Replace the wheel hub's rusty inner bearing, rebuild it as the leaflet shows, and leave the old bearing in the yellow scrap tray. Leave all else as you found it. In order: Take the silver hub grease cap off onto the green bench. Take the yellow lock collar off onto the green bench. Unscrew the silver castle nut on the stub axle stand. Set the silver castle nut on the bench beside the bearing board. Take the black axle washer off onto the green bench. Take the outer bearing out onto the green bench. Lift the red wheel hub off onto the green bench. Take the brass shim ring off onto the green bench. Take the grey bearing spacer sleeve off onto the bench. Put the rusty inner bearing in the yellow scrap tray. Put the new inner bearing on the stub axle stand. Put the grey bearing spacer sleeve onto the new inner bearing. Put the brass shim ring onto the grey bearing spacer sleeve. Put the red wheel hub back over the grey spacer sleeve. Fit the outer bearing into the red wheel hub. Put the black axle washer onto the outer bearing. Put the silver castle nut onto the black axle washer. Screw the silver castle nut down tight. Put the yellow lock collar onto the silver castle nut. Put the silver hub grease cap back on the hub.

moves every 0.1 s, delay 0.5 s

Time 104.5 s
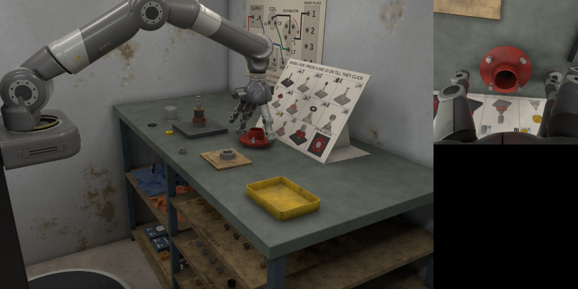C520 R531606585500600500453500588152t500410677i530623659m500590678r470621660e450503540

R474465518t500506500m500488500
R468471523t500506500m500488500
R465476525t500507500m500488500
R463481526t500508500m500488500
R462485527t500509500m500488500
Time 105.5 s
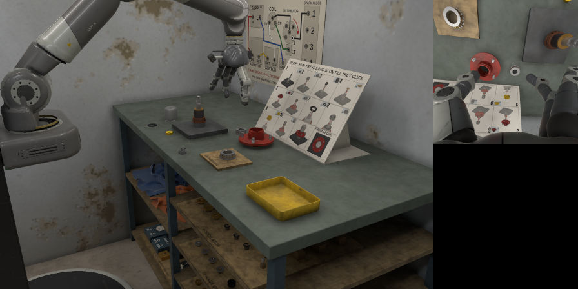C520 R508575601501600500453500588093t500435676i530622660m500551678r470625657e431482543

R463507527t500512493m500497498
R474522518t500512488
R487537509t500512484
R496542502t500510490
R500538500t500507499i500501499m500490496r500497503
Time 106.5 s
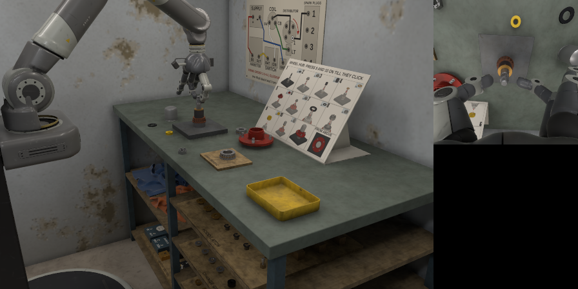C520 R478590622500600499453501588040t500466660i530622660m500529659r470624657e423479552

Rt500501499i500503497m500501500r500503497
Rt500500499i500505496m500503501r500504496
Rt500499500
Rt500505500i500503497m500496501r500504496
Rt500506500i500501499m500495500
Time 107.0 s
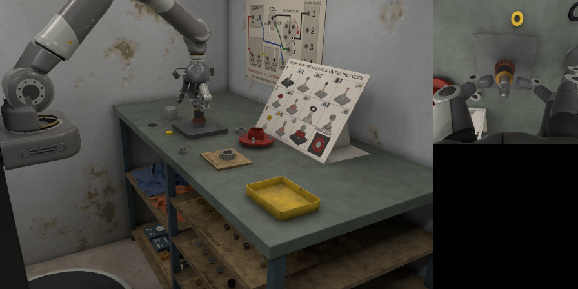C520 R478595622500600500453500588038t500467658i530621660m500528659r470622660e424481553

Rt500506500m500495500
Rt500504500m500495500
Rt500499500m500495500
Rm500495500
Rt500500499m500499499
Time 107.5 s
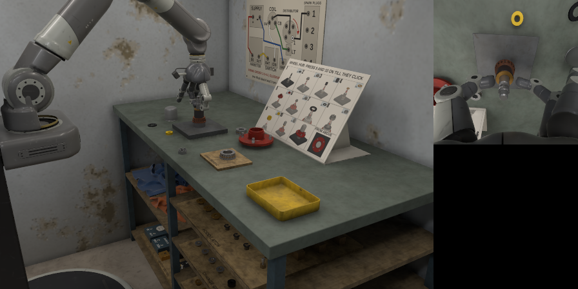C520 R478595622500600500453500588033t500470658i530624657m500527660r470621661e424481553

R500500499t500504498i500497503m500495497r500503497
Rt500508497i500493506m500490495r500499501
Rt500510496i500493506m500487494r500495504
Ri500492506r500493505
R500500500t500511495i500492506m500485493r500493505
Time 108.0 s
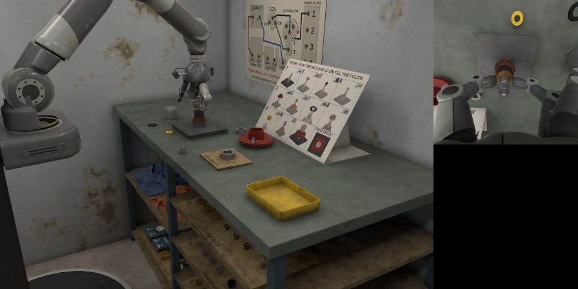C520 R478595622500600500453500588028t500470658i530625657m500522660r470620661e424481553

R500499500i500492506r500493505
R500496500i500492505r500492505
R500492500i500492505
R500489500i500492505
R500483500i500492504r500495502
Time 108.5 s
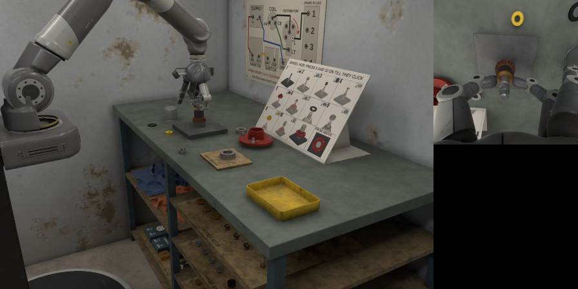C520 R478595622500600500453500588027t500471658i530615665m500522660r470612667e424481553

R500477500
R500474500i500496502r500495503
R500477500i500495502r500494503
R500484500
Rr500498501
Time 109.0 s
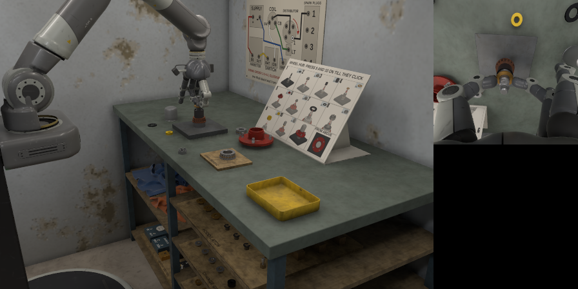C520 R478590622500600500453500588027t500472659i530603673m500522660r470603672e423479552

Rr500498500
hold
hold
Ri500509495r500509495
hold
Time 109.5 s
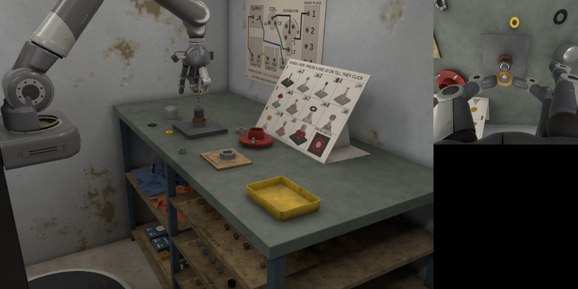C520 R478580622500600500453500588027t500472659i530595676m500522660r470596676e420476550

Ri500509495r500509495
Ri500509495r500509495
Ri500509495r500509495
Ri500509494r500509495
Ri500508494r500508494
Ri500508494r500508494
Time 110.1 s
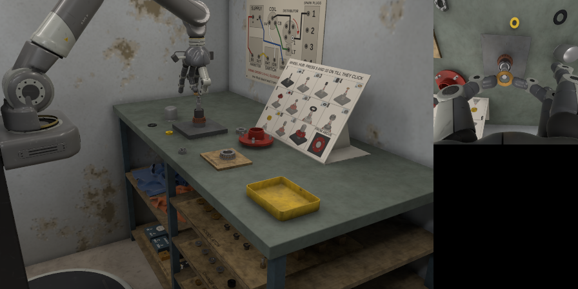C520 R478580622500600500453500588027t500472659i530602672m500522660r470602672e420476550

hold
hold
R497489502
R493478507
R481476518
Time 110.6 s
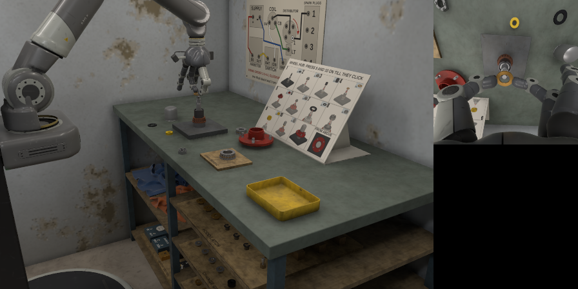C520 R478580622500600500453500588027t500472659i530615664m500522660r470614665e420476550

R470481529
R464491536
R462500538
R462508537
R462512537
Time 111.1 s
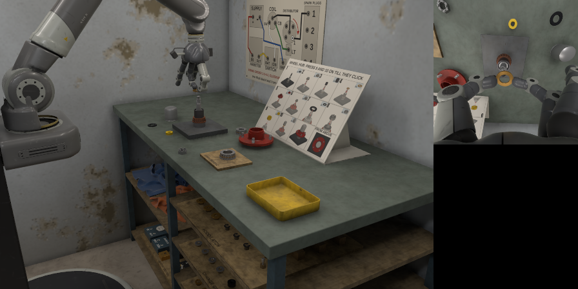C520 R476574624500600500453500588027t500472659i530619661m500522660r470619661e417475551

R463515536
R464518536
R464521534
R465523533
R467527532
